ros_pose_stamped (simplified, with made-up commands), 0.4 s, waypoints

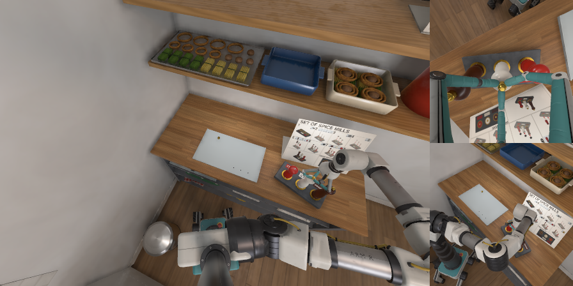R 255 -568 149, 0 -1 -100, 99 14 0, 13, tips 0 -12 167, 12 7 166, -12 7 167. Base. Camera 65 -18 1009, 48 -4 -87, -10 -100 -1
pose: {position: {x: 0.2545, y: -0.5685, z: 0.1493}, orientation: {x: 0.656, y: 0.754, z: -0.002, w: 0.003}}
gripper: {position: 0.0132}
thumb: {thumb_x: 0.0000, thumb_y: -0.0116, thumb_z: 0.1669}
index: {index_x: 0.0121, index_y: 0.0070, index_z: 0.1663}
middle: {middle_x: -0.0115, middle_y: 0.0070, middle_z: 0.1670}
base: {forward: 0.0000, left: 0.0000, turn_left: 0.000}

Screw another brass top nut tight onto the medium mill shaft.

pose: {position: {x: 0.2541, y: -0.5687, z: 0.1491}, orientation: {x: 0.645, y: 0.764, z: -0.001, w: 0.003}}
gripper: {position: 0.0144}
thumb: {thumb_x: 0.0000, thumb_y: -0.0129, thumb_z: 0.1669}
index: {index_x: 0.0132, index_y: 0.0080, index_z: 0.1663}
middle: {middle_x: -0.0125, middle_y: 0.0080, middle_z: 0.1670}
base: {forward: -0.0001, left: -0.0002, turn_left: 0.000}
